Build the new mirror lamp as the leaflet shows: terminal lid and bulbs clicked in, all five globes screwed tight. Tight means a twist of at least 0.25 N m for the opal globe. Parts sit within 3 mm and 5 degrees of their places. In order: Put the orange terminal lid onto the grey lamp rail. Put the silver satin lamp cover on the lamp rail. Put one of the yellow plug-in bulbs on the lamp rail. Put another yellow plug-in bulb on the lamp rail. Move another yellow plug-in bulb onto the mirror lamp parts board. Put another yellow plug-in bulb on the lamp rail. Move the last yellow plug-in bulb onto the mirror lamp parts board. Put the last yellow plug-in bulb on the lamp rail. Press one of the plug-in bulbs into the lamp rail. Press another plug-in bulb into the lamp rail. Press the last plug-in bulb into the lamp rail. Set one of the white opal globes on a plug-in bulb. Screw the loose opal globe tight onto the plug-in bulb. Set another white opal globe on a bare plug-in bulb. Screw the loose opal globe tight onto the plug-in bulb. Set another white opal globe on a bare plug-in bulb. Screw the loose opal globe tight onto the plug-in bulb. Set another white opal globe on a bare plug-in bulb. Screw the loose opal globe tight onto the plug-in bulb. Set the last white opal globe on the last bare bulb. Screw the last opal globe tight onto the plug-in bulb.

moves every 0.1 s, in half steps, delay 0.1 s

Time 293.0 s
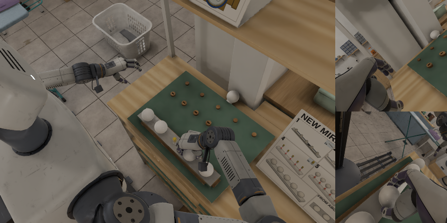C558 R494729348501600500414501551046t516515624i524577625m506577625r490541557l478541551e537662265 L435714439541588523422547458071t515496624i523410625m506410625r490460566l479461560e322663389

R500498503501604501500e441566417
R502500504500602500500e429574433
R503500503500604497500
R503500503500606497500
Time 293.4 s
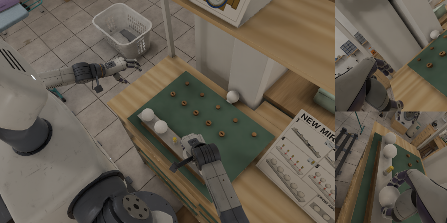C558 R494729348499600499472500596046t516515624i524576625m506577625r490542556l478542551e527672248 L435714439541588523422547458071t515496624i523410625m506410625r490460566l479461560e322663389

R503500503500610497500
R504500501500614497500
R504500501499614499500
R504500501499614499500
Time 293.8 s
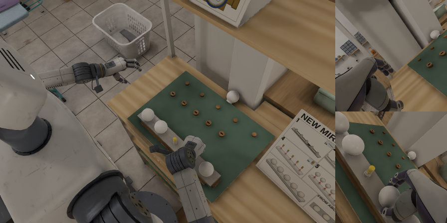C558 R494729348499600500548500588046t516515624i524576625m506577625r490542556l478542551e508688246 L435714439541588523422547458071t515496624i523410625m506410625r490460566l479461560e322663389

R506500500499612499500e386566572
R504500498497596497500
R503498500497576497500t499512498i499496499m500495499r500501500
R501500499499544499500t500504500i500499500m500499500r500501500
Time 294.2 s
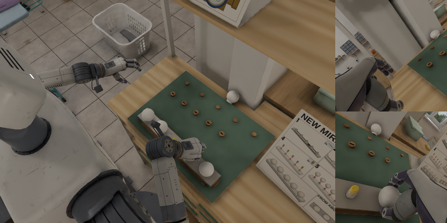C558 R495729348499600501595500532047t516515624i524576625m506576625r490542556l478542551e485702258 L434715439541588522422547458071t515496624i523410625m506410625r490460566l479461560e322663389

R501500499499512499500t500499500i500502500m500501500r500499500
R501498499497470500500t501497500i500504500m500504500r500499500
R501500501497436500500t500496500i500507500m500506500e569476454
R501500501500410500500t499496500i500506500m500507500r500499504l500498504
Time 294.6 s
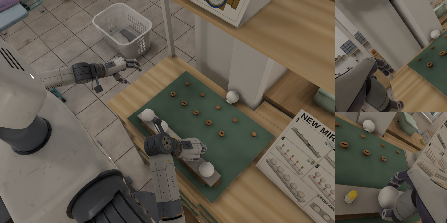C558 R495729348500600500594500534053t516511624i524579625m506579625r490542556l478542551e482703261 L434715439541588522422547458071t515496624i523410625m506410625r490460566l479461560e322663389

R499502501499394501500t499497500m500504500l500499503
R497502500499386501500t499499500r500501505l501497504e620426439
R496502499500386503500t500501500r500500505l501499505
R496500499500386503500t500501500
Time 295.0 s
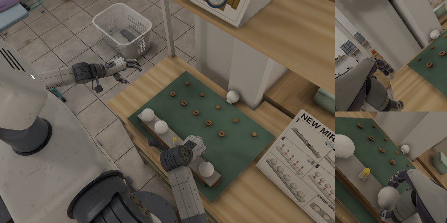C558 R495729349501600499545500589061t515508624i524584625m506584625r490541561l479539555e503692248 L435714439541588523422547458071t515496624i523410625m506410625r490460566l479461560e322663389

R497500500500388503500r500499503
R500500500500394503500r500500502
R500500500500400503500r500500502l500500501
R499500499500402503500
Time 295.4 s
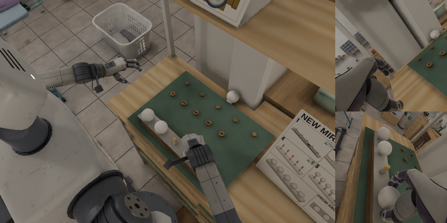C558 R495729349501600499469501595060t515509624i524584625m506584625r490541565l479539559e524675247 L435714439541588523422547458071t515496624i523410625m506410625r490460566l479461560e322663389

R499500499500402503500
R500500500500400503500
R497498500500392503500
R497498500499386504500e513490598
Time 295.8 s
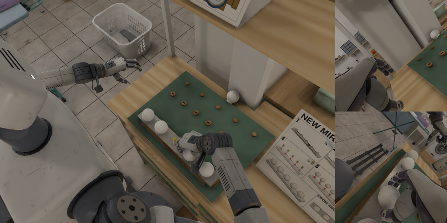C558 R495729348502600500414501551060t515509624i524584625m506584625r490541566l479539560e533667259 L435714439541588523422547458071t515496624i523410625m506410625r490460566l479461560e322663389

R499500499497386503500
R499500499499386501500
R499498499499388501500
R499498499499386501500e493474607
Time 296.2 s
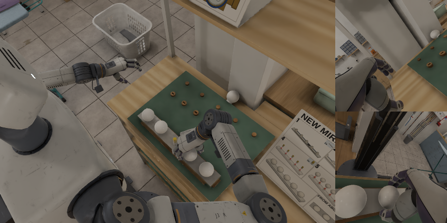C558 R494729348501600501404501473060t515509624i524584625m506584625r490541566l479539560e535665279 L435715439541589523422547458071t515496624i523410625m506410625r490460566l479461560e322663389

R499498499497386500500
R501498499497396500500t500512500i500488500m500488500
R501500499497412500500
R501500499499438499500t500511500m500489500e491484543
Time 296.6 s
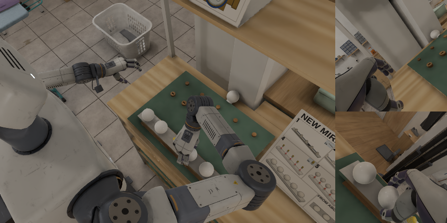C558 R494729348500600501450500413050t515514625i524578625m506579625r490541566l479539560e532661298 L435715439541588523422547458071t515496624i523410625m506410625r490460566l479461560e322663389

R500498500500470500500t500503499i499501500m500501499r500500499l500500499
Rt500510498i499499499m500499498r500500497l500500498
Rt500516498i499495499m500496498l501500497
Rt500514498i499494499m500494498r500500497
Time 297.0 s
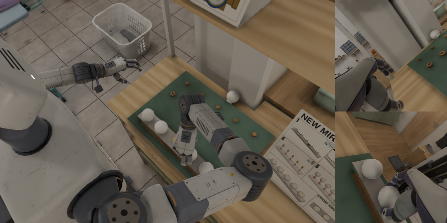C558 R494729348500600501469501405048t516515624i524578625m506578625r490541564l478539558e531659303 L435715439541588523422547458071t515496624i523410625m506410625r490460566l479461560e322663389

R499500499499514499500t500516498i499491499m500491498r500500497l501501497
R499500499500542500500
R499498499500570500500i499491499r500500497l500500498
R499500499500592500500r500500497l500500498
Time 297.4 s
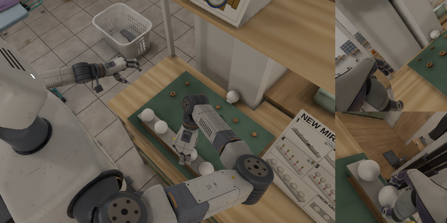C558 R494729348500600500450500413047t515516624i524577625m506578625r490541561l479540555e532660301 L435715439541588522422547458071t515496624i523410625m506410625r490460566l479461560e322663389

R497500500500604500500e519512423
R499500501501606501500r500501497l500501498
R499500501501606501500
R499498501500606500500
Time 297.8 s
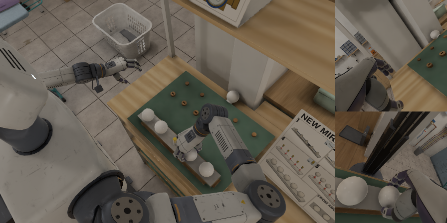C558 R494729348500600500404500470047t515515624i524577625m506577625r490541558l479540553e535663286 L435714439541588523422547458071t515496624i523410625m506410625r490460566l479461560e322663389

R499500501500606500500t501517497r499501499l500501499
R500500503500606500500e501496406
R500500503501608499500
R500500503503606500500r500501499l500501499e477518415
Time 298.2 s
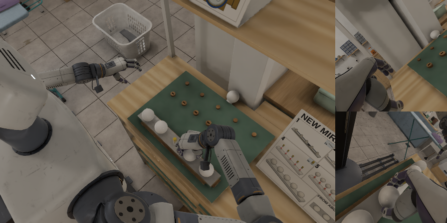C558 R494729348501600499411501546047t515515624i524577625m506577625r490542557l478541552e536664266 L435714439541588523422547458071t515496624i523410625m506410625r490460566l479461560e322663389

R500498503501604501500e452550416
R500498503501602501500
R500500503501600499500e437560451
R500500503501602499500
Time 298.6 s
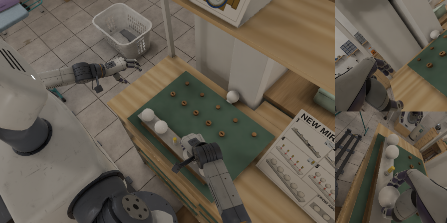C558 R494729348500600500466500594047t515515624i524576625m506577625r490543556l478542551e528671249 L435714439541588523422547458071t515496624i523410625m506410625r490460566l479461560e322663389

R503498503500602500500
R503498503499590499500
R503498503500568497500
R501498501500536497500
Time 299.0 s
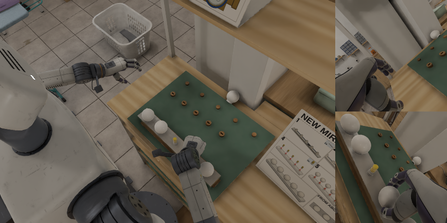C558 R495729348499600500526500597047t514515624i524576625m506577625r490543556l478542551e512685245 L435714439541588523422547458071t515496624i523410625m506410625r490460566l479461560e322663389

hold
hold
hold
hold
